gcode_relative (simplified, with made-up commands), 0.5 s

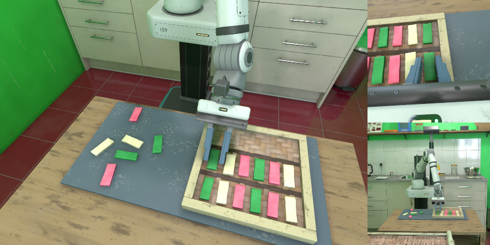R 661 274 816, 71 3 -70, 4 -100 0, 24. Camera 955 308 1242, -64 -23 -73, -31 95 -2

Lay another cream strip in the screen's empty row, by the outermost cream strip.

G91 G1 X0.4 Y-6.2 Z19.7 A0.0 B0.0 C2.5 S24.3
